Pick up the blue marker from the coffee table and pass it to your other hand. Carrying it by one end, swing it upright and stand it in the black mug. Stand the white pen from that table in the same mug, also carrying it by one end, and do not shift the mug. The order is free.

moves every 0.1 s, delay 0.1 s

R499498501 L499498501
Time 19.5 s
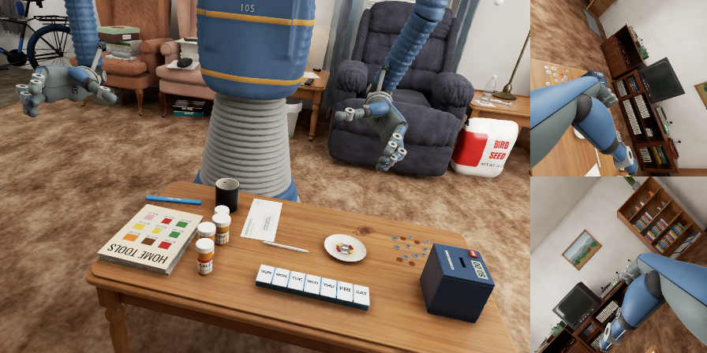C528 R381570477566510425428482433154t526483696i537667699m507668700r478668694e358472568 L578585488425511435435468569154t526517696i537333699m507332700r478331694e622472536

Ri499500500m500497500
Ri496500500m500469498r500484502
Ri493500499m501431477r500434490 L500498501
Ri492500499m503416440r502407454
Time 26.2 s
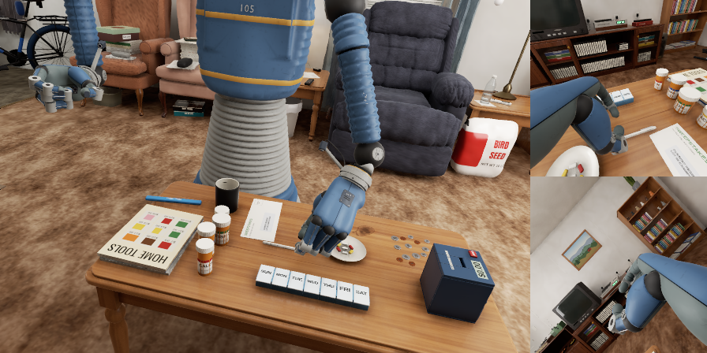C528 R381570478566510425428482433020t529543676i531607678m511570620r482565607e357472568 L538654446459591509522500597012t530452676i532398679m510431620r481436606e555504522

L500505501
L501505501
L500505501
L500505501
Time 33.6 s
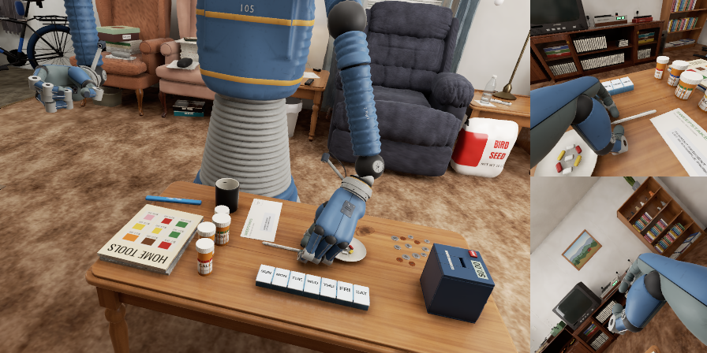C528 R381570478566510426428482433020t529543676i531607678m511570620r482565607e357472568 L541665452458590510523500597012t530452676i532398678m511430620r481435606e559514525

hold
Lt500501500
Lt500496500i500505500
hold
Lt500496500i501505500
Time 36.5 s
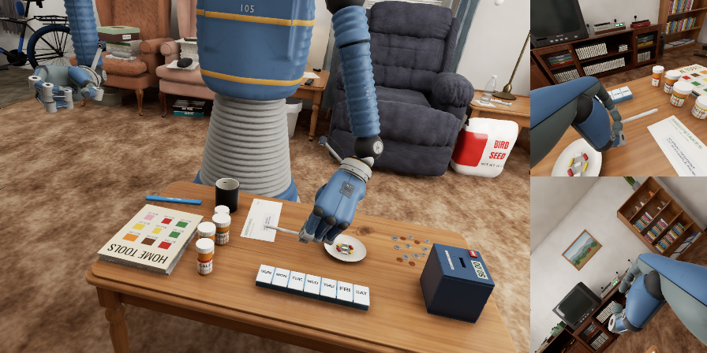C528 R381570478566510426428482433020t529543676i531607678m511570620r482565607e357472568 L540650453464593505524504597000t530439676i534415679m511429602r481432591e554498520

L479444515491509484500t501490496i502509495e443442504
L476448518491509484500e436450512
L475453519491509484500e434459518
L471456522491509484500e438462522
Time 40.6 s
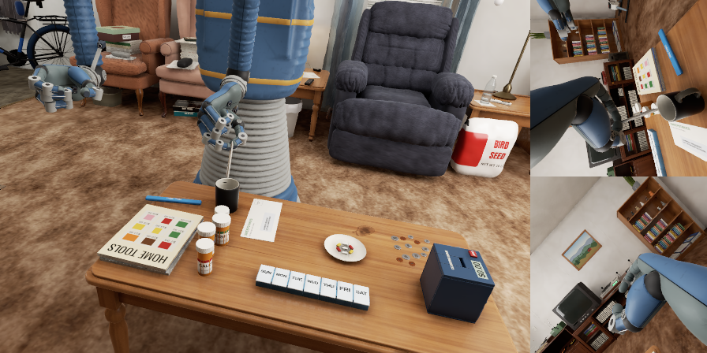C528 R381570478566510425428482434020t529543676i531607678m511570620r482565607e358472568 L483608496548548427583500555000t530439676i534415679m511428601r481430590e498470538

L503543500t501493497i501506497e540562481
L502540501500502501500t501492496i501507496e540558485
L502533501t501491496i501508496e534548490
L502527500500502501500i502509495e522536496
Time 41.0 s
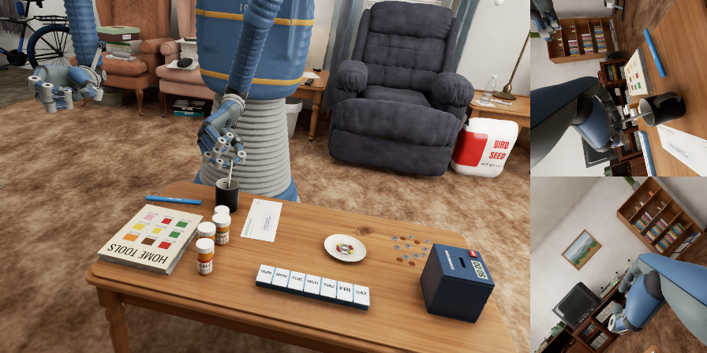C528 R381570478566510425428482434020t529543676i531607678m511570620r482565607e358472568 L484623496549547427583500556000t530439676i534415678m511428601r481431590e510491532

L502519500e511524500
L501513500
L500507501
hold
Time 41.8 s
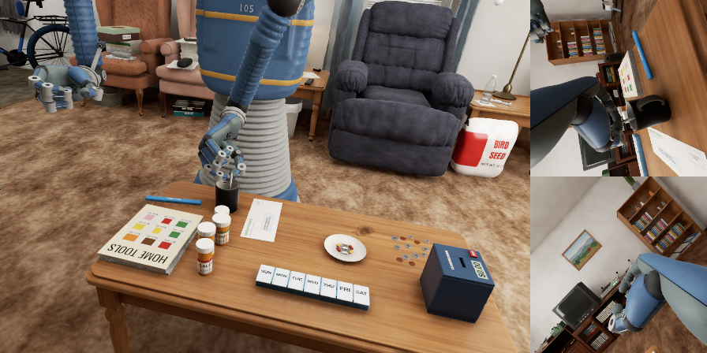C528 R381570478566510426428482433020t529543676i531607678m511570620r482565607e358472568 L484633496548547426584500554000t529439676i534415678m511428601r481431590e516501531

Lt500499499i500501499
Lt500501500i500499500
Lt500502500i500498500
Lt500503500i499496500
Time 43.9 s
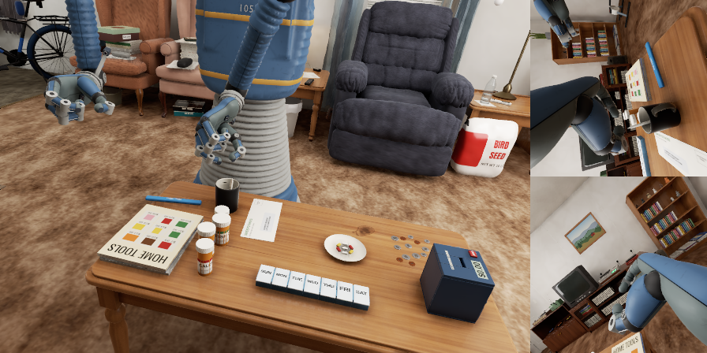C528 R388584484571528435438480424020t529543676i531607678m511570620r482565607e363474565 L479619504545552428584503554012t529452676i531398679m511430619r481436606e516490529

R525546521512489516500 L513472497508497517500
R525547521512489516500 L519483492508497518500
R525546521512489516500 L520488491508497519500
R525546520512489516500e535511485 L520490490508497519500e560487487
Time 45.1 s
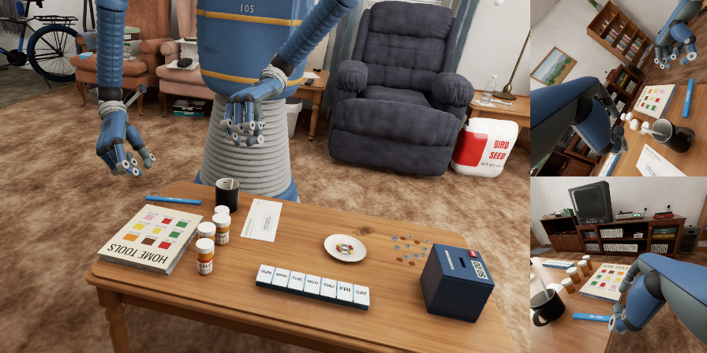C528 R414641506558580487485495401020t529543676i531607678m511570620r482565607e395488552 L494605499502589454566534567012t529452676i531398679m511430619r481436606e573469519

R507537501503497506500 L513495495505498512500
R505528501502498505500 L509495496504499509500
R504521500501499504500 L507497497503499507500
R502511500 L504498498
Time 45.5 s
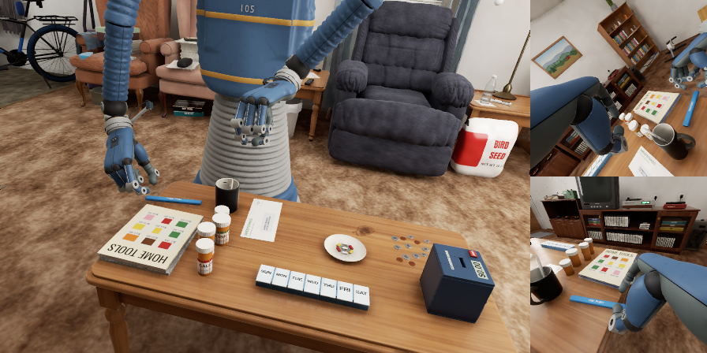C528 R416656507553585495490500400020t529543676i531607678m511570620r482565607e399498553 L498604497489591460559538571012t529452676i531398679m511430619r481436606e588469522

hold
hold
R500498500 L500498501
hold
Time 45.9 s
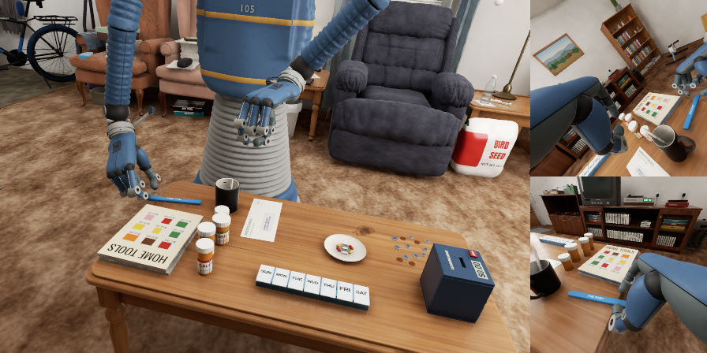C528 R417659507551586495491500400020t529543676i531607678m511570620r482565607e401501553 L499604496486591462557539572012t529452676i531398679m511430619r481436606e592470523

hold
hold
R499498501e502504501
Re503504501 L499498501e501501501
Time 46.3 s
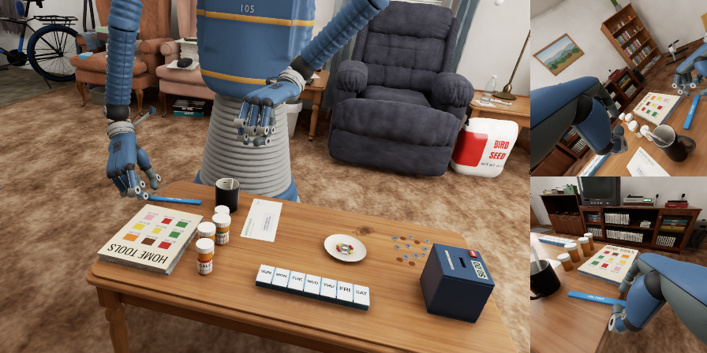C528 R417659507551586495490500400020t529543676i531607678m511570620r482565607e401501553 L499604496486591462557539572012t529452676i531398679m511430619r481436606e592470523

hold
hold
R500499501
hold
hold
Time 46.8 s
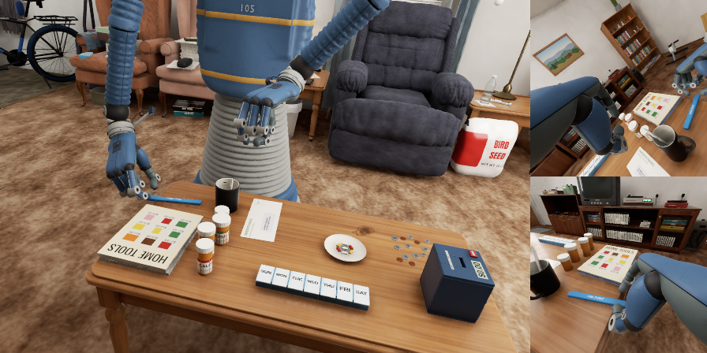C528 R417659507551586495490500400020t529543676i531607678m511570620r482565607e402501553 L499604496486591462557539572012t529452676i531398679m511430619r481436606e592470523

R500504500
R501509499500499500500
R501511500
R500510501
R499507501
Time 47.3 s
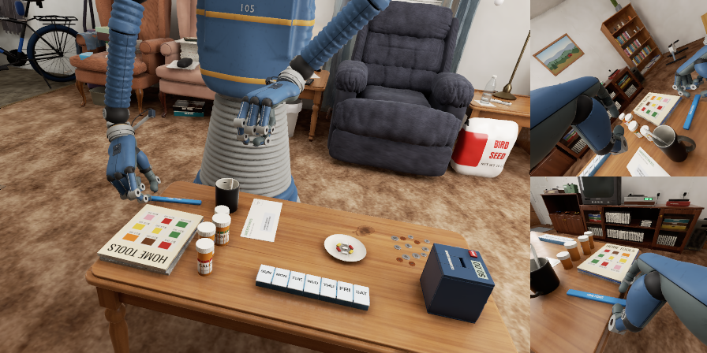C528 R417662507551586496491500400020t529543676i531607678m511570620r482565607e401504554 L499604496486591462557539572012t529452676i531398679m511430619r481436606e592470523

R500505500
R500503500
hold
hold
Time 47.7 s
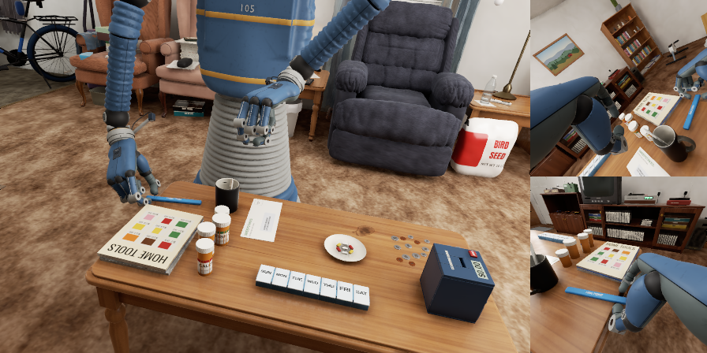C528 R417665506551586496491500400020t529543676i531607678m511570620r482565607e401506555 L499603496486591462557539572012t529452676i531398679m511430619r481436606e592470523

R500498501
hold
Rt500504500i500496500
Rt500505500i500495500
Ri501495500
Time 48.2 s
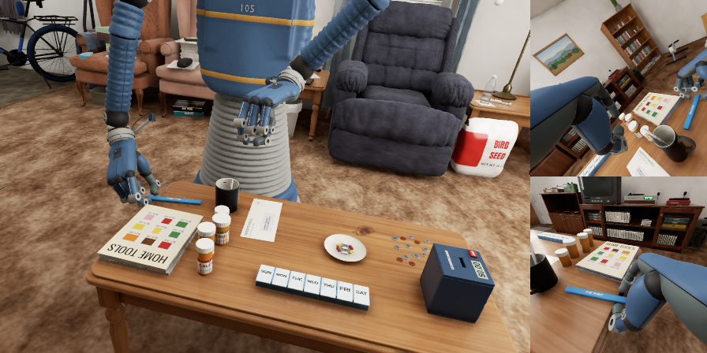C528 R417665506551586496491500400018t529544676i531606678m511570620r482565607e401506555 L499603496486591462557539572012t529452676i531398679m511430619r481436606e592470523

Rt500503500i501495500
Ri501495500
Rt500502500i500495500
Rt500503500i500495500
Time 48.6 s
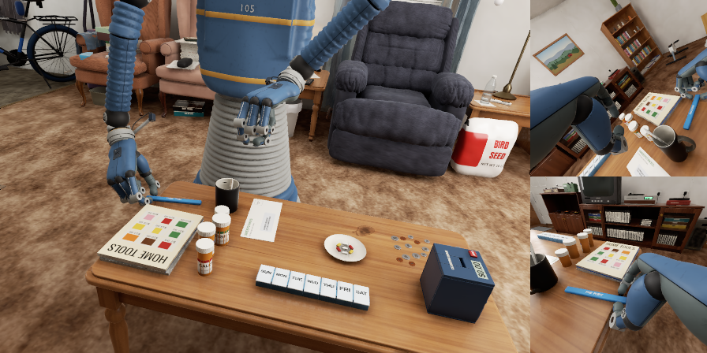C528 R417665506551586496491500400010t529549676i532599679m511570620r482565607e401506555 L499604496486591462557539572012t529452676i531398679m511430619r481436606e592470523

Rt500503500i500495500
Rt500504500i501495500
Rt500500499i500499500
Rt500503498i500497498m500500499r500500498
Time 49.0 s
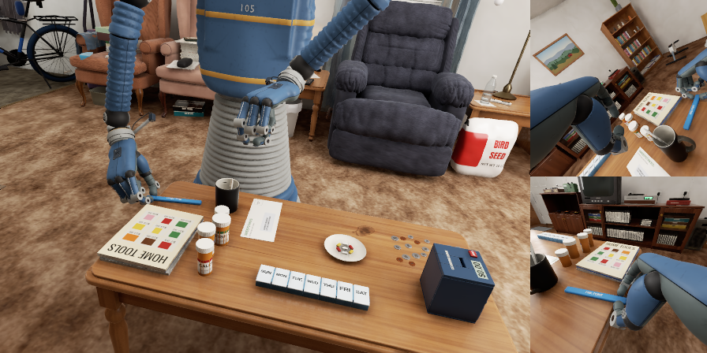C528 R417665506551586496491500400005t529552677i532594679m511570620r482565607e401506554 L499604496486591462557539572012t529452676i531398679m511430619r481436606e592470523

Rt501506497i501494496m500499495r500500495
Rt501509496i502491495
Rm500499495r500500495
Rt501509497i501491497m500500495r500500495
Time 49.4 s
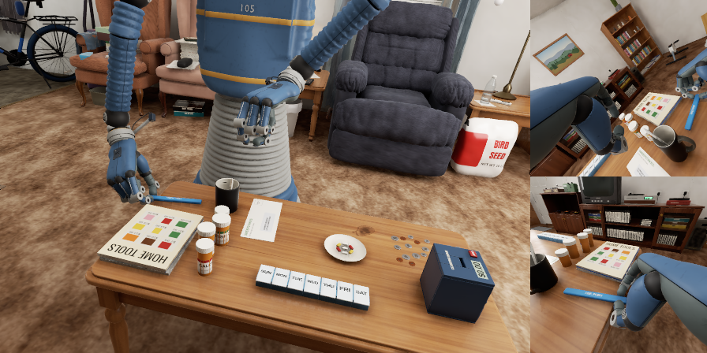C528 R417665506551586496491500400002t530553675i533593677m511569615r482565602e401506554 L499604496486591462557539572012t529452676i531398679m511430619r481436606e592470523

Ri501491497m500500495r500501495
Rm500500495r500501496
Rm500500495r500501496
R500498501m500500495r500501496 Lt500504500i499496500
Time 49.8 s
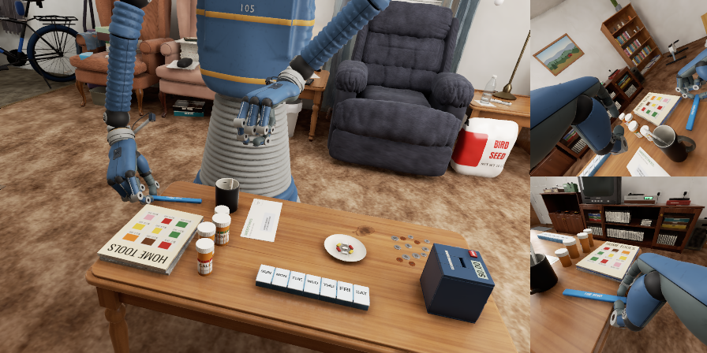C528 R417665506551586496491500400002t529553675i533592678m511569609r482566596e401506555 L499604496486591462557539572012t529452676i531398679m511430619r481436606e592470523

R500494501t502509497m500500495r500501496 L498498500502499504500t500505500i499495500
R500490501 L497499500504499507500
R500483501m500502498r500502498 L496499499506499511500
R501477501 L495499500506499514500
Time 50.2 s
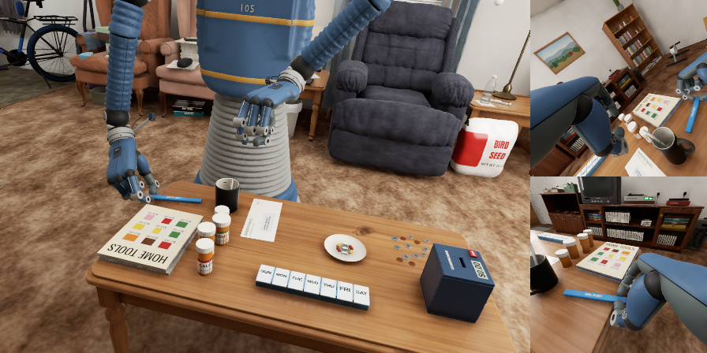C528 R417664507551586495491500400002t529553675i533592678m511569603r482567592e401505554 L498604496483592464555539573019t529456676i531393679m511430619r481436606e594471523

R501469500500500500500m500502499 L495499500507498516500
R502461500499500500500 L494499500508498517500
R503452500e506460493 L494499499508498517500
R505444501498500499500e509454493 L494500500508498517500
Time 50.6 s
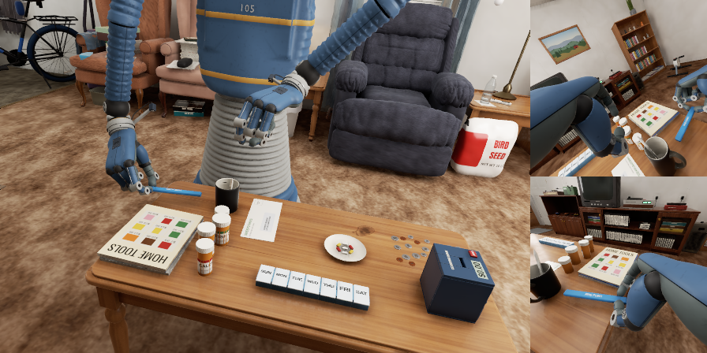C528 R417654506550586494490499400003t529553675i533592678m511572602r482569590e402496552 L495604496468590471547542578020t529457676i531393679m511430619r481436606e603476526

R508439500497501499500e508449495 L494499500507498517500
R512439501496501499500e510452497 L494501500507498517500
R521441500492502498500 L493499499507498518500
R529447500489503498500 L494500500507498517500
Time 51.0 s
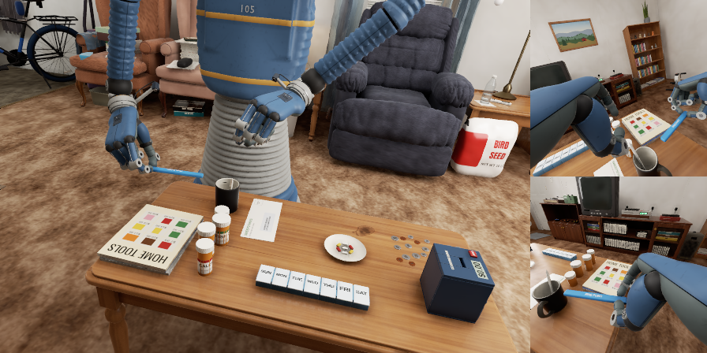C528 R419634506549587489488494401003t529553675i533592678m511572602r482569590e406477550 L491604496450584479536542583020t529457676i531393679m511430619r481436606e612483530

R538457500486505498500 L495501501507498516500
R542465499484505498500 L495500500506498514500
R542473500484505498500 L495500500506498512500
R538479500486505497500e498511499 L495500501505498511500e505519506
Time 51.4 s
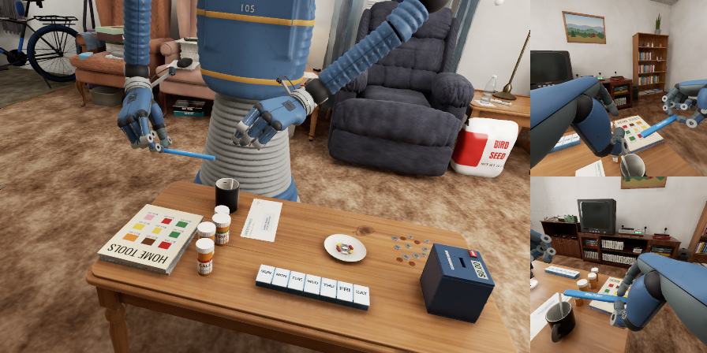C528 R430617505547584473482479404003t529553675i533592678m511572602r482569590e414467549 L489604496435575485527540588020t529457676i531393679m511430619r481436606e617492534

R531484500488504497500e492512499 L495500501504498509500e504519506
R523488499491503497500 L496500502503499507500e502514504
R514492500494501498500 Le500509502
hold
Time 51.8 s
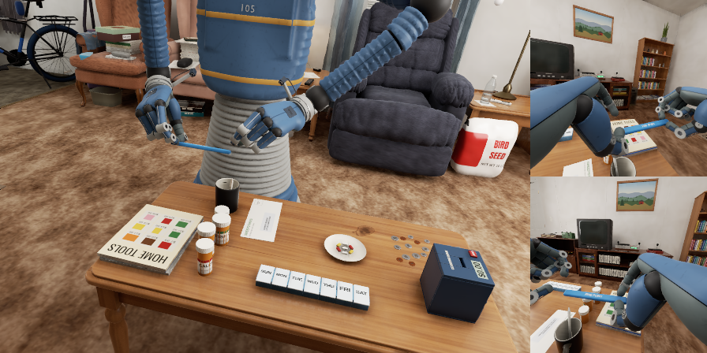C528 R442610503545578457476465410003t529553675i533592678m511572602r482569590e415469549 L486604496427568489521537590020t529457676i531393679m511430619r481436606e619498536

hold
hold
hold
L493505503500498500500
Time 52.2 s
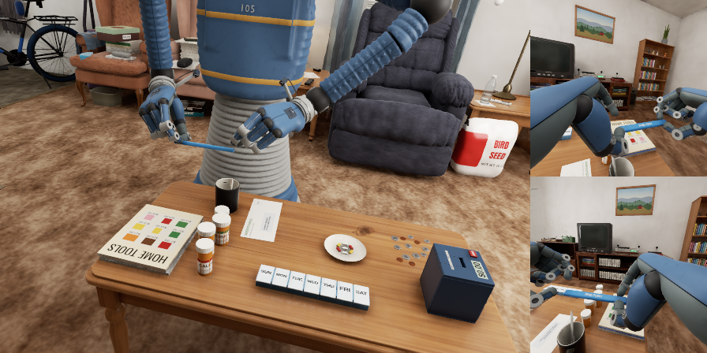C528 R444610503546577455475463411003t529553675i533592678m511572602r482569590e415470549 L486604496426567489520537591020t529457676i531393679m511430619r481436606e619498537

L487512505500496501500
L482516505500496501500
L482515503
L485512501499498500500
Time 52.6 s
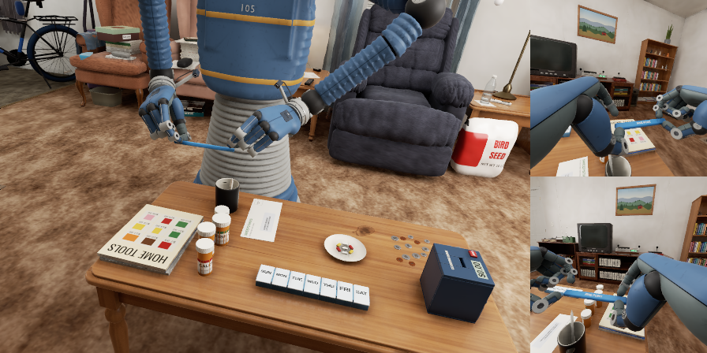C528 R444610503546577455475463411003t529553675i533592678m511572602r482569590e415471549 L483608497426566487517537591020t529457676i531393679m511430619r481436606e615502535

L488509501
L492504500
hold
L499499501
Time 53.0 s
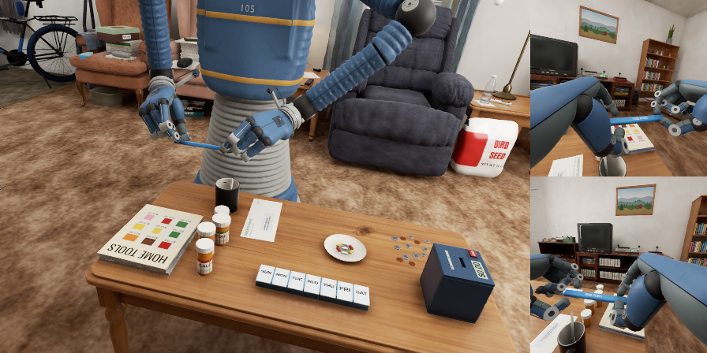C528 R444610503546577455475463411003t529553675i533592678m511572602r482569590e415471549 L478612497426566485515538591020t529457676i531393679m511430619r481436606e609507534

hold
hold
Lt500492500i501505500
Lt500491500
Lt500493500i501506500
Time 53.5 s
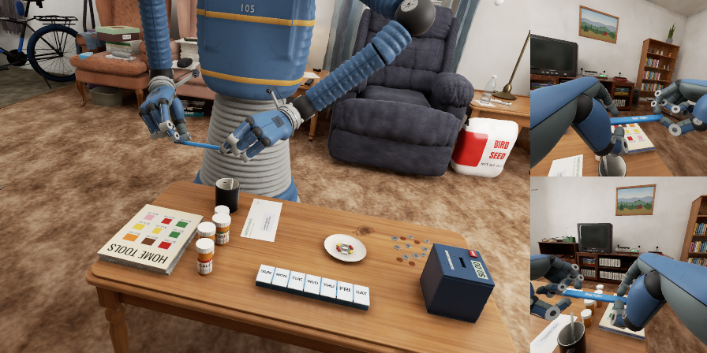C528 R444610503546577455475463411003t529553675i533592678m511572602r482569590e415471549 L478612497426566485515538591014t529453676i531396679m511430619r481436606e609507534

Lt500499500i500505500
Li500505500
Lt500500499i501505500
Lt500497500i501506500
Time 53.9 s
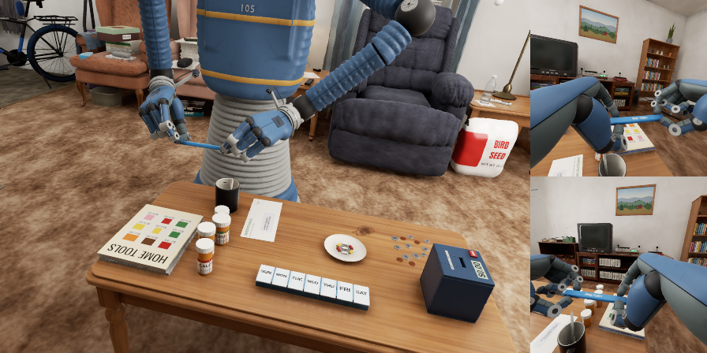C528 R444610503546577455475463411003t529553675i533592678m511572602r482569590e415471549 L478612497426566485515538591008t529449676i532402679m511430619r481436606e609507534

Lt500496500i501505500
Lt500501500i500501499
Lt501496498i501505497m500500498r500500498
Lt501491496i501510495m500501495r500500495
Lt501487495i502512494m500501495
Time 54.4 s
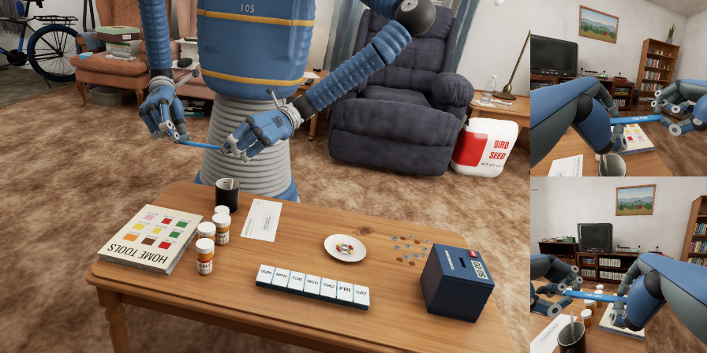C528 R444610503546577455475463411003t529553675i533592678m511572602r482569590e415471549 L478612497426566485515538591005t530448676i533406679m511430619r481436606e609507534

Lm500500495r500500495
Lt501487495i502513494m500500495r500500495
Lm500500495r500499495
Lm500500495r500499496
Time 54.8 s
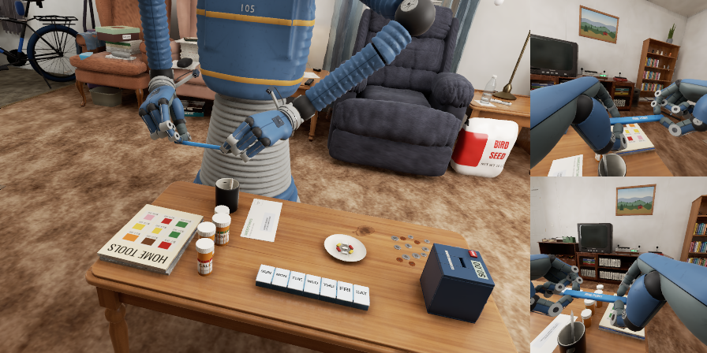C528 R444610503546577455475463411003t529553675i533592678m511572602r482569590e415471549 L478612497426566485515538591002t530447675i533407678m511430612r481435599e609507533

Lm500500495r500499496
Lm500500495r500499496
Rt502507498i501493497 Lm500500495r500499496
Rt500502499i500498499
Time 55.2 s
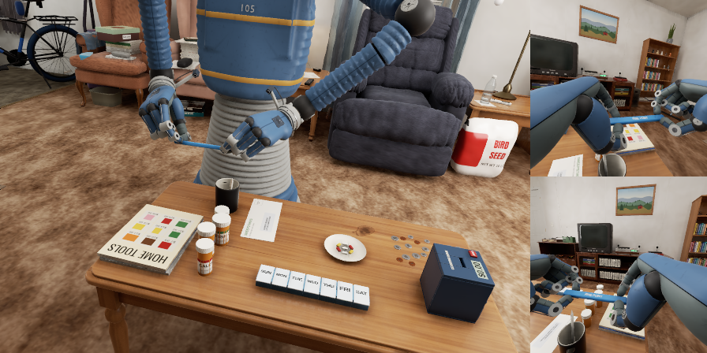C528 R444610503546577455475463411003t529553675i533592678m511572602r482569590e415471549 L478612497426566485515538591002t530446675i533407678m511430605r481434593e609507533

Rt500499500i500501500 Lm500498498r500498498
Rt500498500i500502500
Rt500497500i499503500
Rt500496500i499504500
Rt500491500i498511500m500498508r500498507
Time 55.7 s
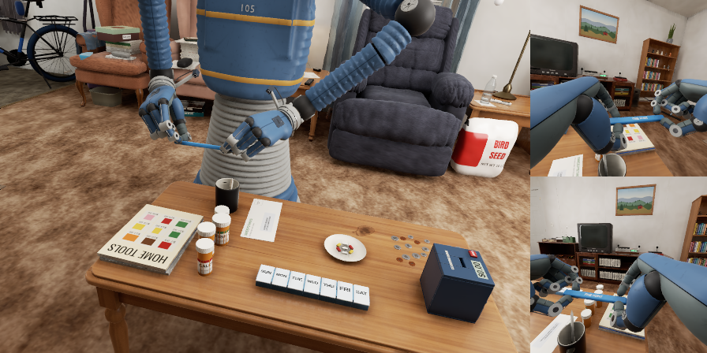C528 R444610503546577455475463411007t529550676i532594678m511572602r482569590e415471549 L478612497426566485515538591003t529446675i533407678m511428602r481432590e609507534

Rt501491500i499510500m500497511r500496510
Rt500495500m500498512r500496511
Rt500501500m500501509r500499508
Rt500503500m500501506r500500505
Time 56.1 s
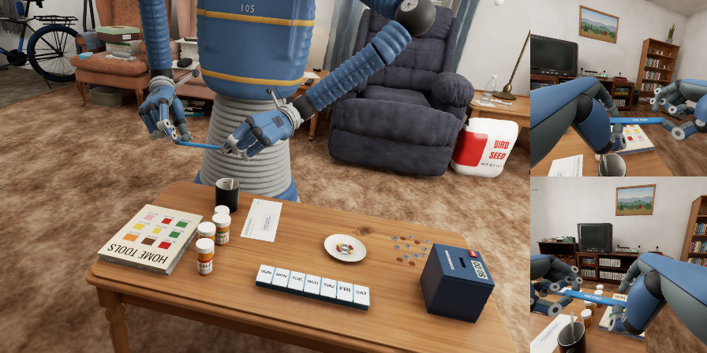C528 R444610503546577455475463411020t530541676i531605679m511569613r482565600e415471549 L478612497426566485515538591003t529446675i533407678m511428602r481432590e609507534

Rt500503500m500501504r500500503
Rr500500502
hold
R499497502
R492489507
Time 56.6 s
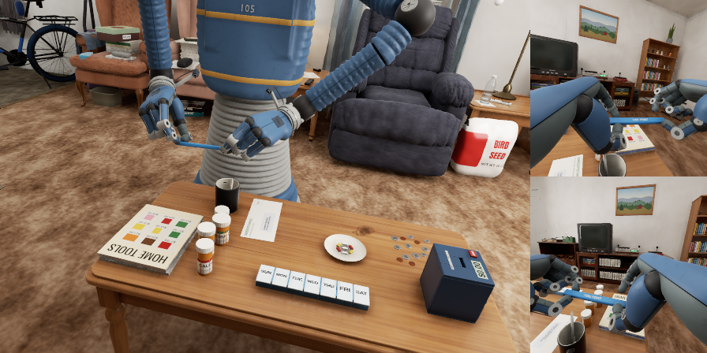C528 R444610503546577455475463411018t529544676i531606679m511570619r482565606e415471549 L478612497426566485515538591003t529446675i533407678m511428602r481432590e609507534

R483479513
R472473520 L499494501498501496500
R465473524 L498489501497502492500
R459478525 L497483501494503487500
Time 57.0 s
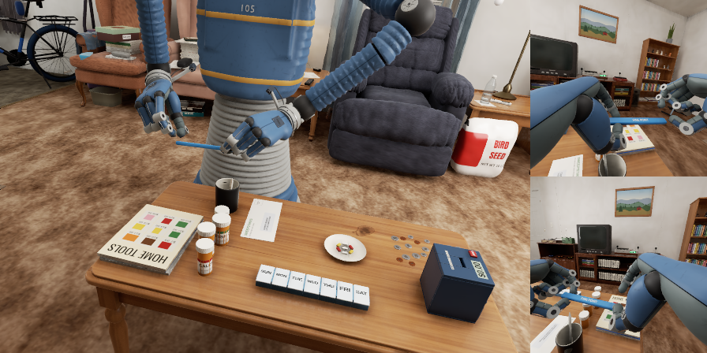C528 R439604507546577455475462411018t529544676i531606679m511570619r482565606e412466550 L478612497427566485515538591003t529446675i533407678m511428602r481432590e609506533

R455483524 L496479501493504484500
R454486523e473494504 L496477502491506482500
R455488523e473498505 L496476502491506480500
R459489522e475499505 L496477502491506479500
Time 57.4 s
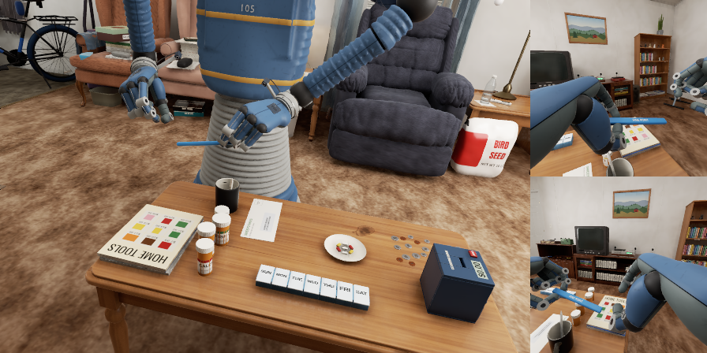C528 R424597515546577455475462411018t529544676i531606679m511570619r482565606e403461551 L478606497438577482526542587003t529446675i533407678m511428602r481432590e606495529

R462491520e477500505 L496479503491506479500
R468491517 L496481502490506479500
R473493514 L496482502490506480500t503488496r500499500
R479494512 L496483502490506480500e459458489
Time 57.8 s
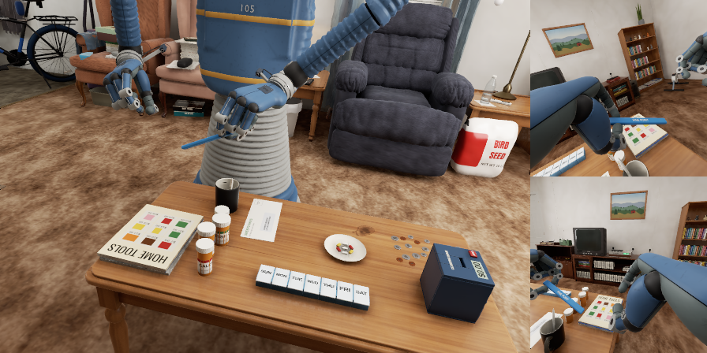C528 R411594522546576455475462411018t529544676i531606679m511570619r482565606e395460553 L478600497457587475543543579003t529446675i533407678m511428602r481432590e597479524

R483495509 L497485503491505479500e457459491
R490496506 L496487503491505479500
L496490503491505479500
L496492503490506479500
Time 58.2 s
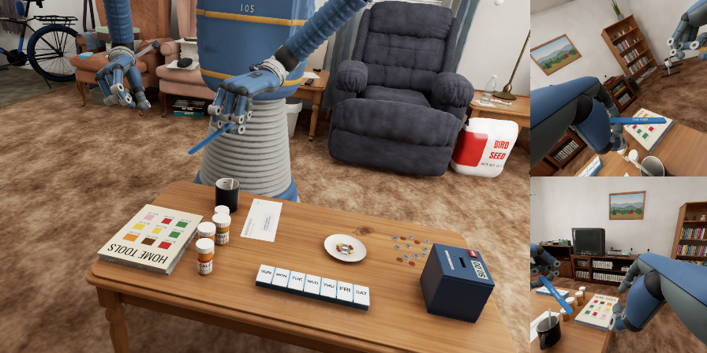C528 R404592526547576455475463411018t529544676i531606679m511570619r482565606e390459554 L478595497477592467558540571003t529446675i533407678m511428602r481431590e583465521

L497494503490506479500
L497496503490505479500
L497497502490505480500
L497499503490505479500e444484505
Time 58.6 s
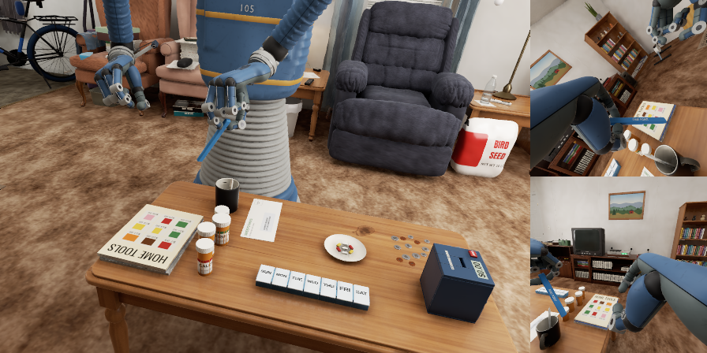C528 R404592526546576455475463411018t529544676i531606679m511570619r482565606e390459554 L478593497497590457572532562003t529446675i533407678m511428602r481431590e564454521

L497500503490505479500
L497501503491505480500
L497502503491505481500
L498502503492504483500
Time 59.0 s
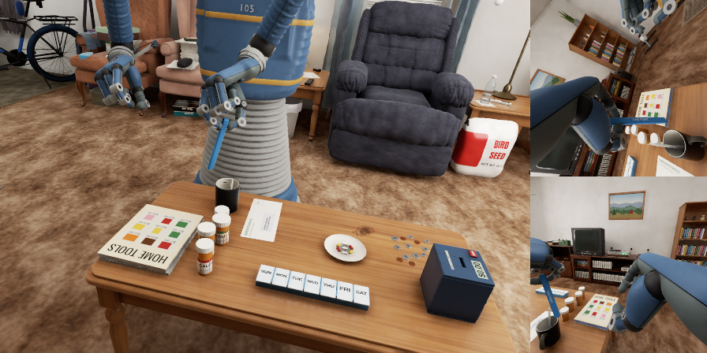C528 R404592526546576455475463411018t529544676i531606679m511570619r482565606e390459554 L478593497516582446582520554003t529446675i533407678m511428602r481431590e544449523

L498503504493504485500
L499502502494503488500
L499501502495503491500
hold
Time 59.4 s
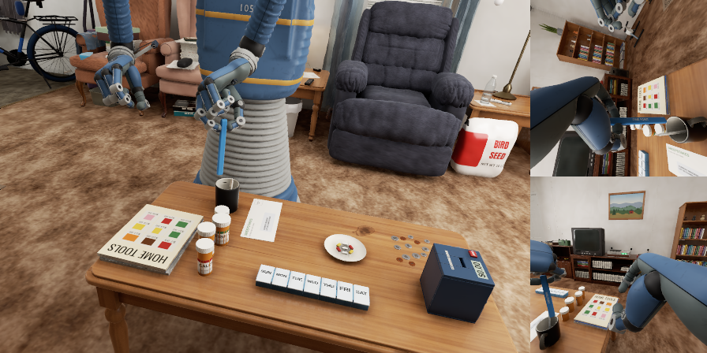C528 R404592526546576455475463411018t529544676i531606679m511570619r482565606e390459554 L477594498527573437587508548003t529446675i533407678m511428602r481431590e528448527

L501499501499501497500
L501499501500500499500
hold
hold
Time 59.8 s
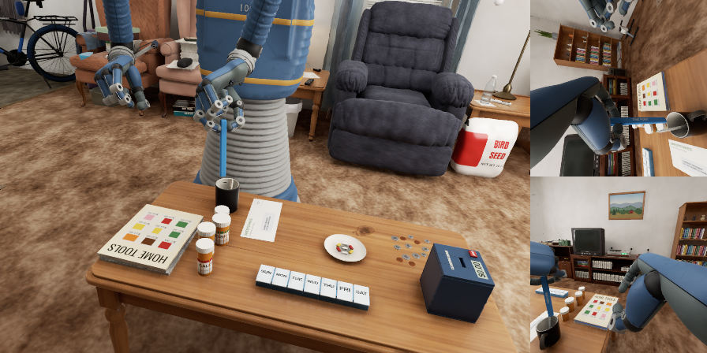C528 R404592526546576455475463411018t529544676i531606679m511570619r482565606e390459554 L477594497530570435588505546003t529446675i533407678m511428602r481431590e524448529

hold
hold
R502499501 L502499501
hold
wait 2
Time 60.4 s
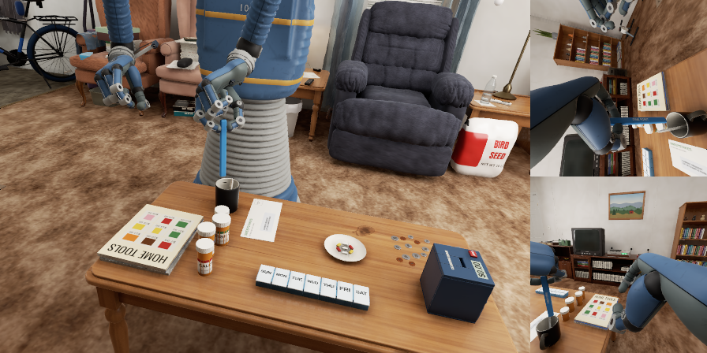C528 R404593526547576455475463411018t529544676i531606679m511570619r482565606e390459554 L477594498530570435588505547003t529446675i533407678m511428602r481431590e524448529

L502511501
L502525500e498528494
R501498500 L502539500e496542492
L502545500
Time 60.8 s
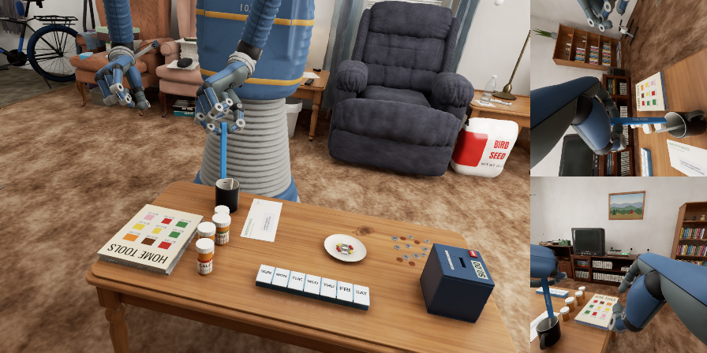C528 R404593526546576455475463411018t529544676i531606679m511570619r482565606e391459554 L478598498530570435588505547003t529446675i533407678m511428602r481431590e524451528

L501544501
L501540501
L501532501
L501526501e501529498
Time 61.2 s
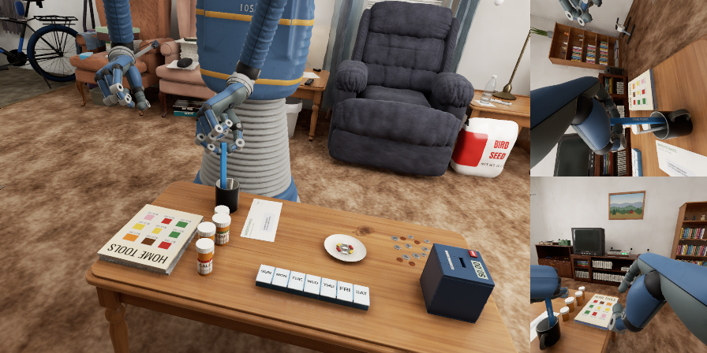C528 R404592525546577455475463411018t529544676i531606679m511570619r482565606e391459554 L478614497531569435588505547003t529446675i533407678m511428602r481431590e521467527

L501519501
L501513501
L501506501
R501498501
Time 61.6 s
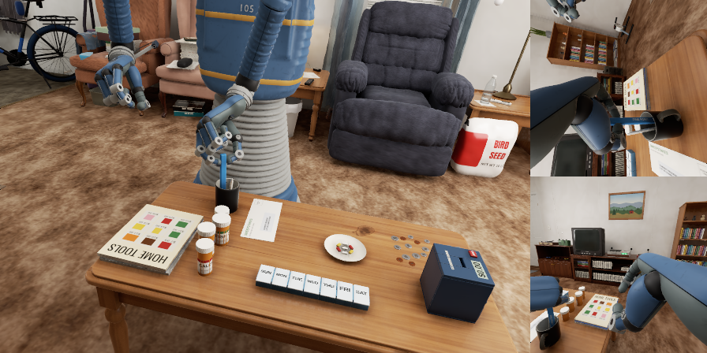C528 R404592525546576455475463411018t529544676i531606679m511570619r482565606e391459554 L478622497531569435588505547003t529446675i533407678m511428602r481431590e520475526

L501499500500500501500
hold
hold
Lt503491497i502509496
